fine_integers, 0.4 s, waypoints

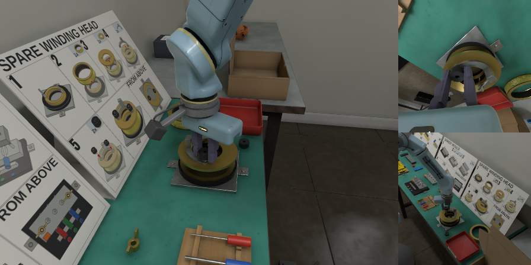R 434 -277 856, -1 0 -100, 87 -49 -1, 24. Camera 370 122 1171, 13 -82 -56, -99 -16 -1
43388,-27744,85644,-27022,-15874,101,2391

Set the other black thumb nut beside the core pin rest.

43433,-26639,85854,-17275,-26162,-23,12
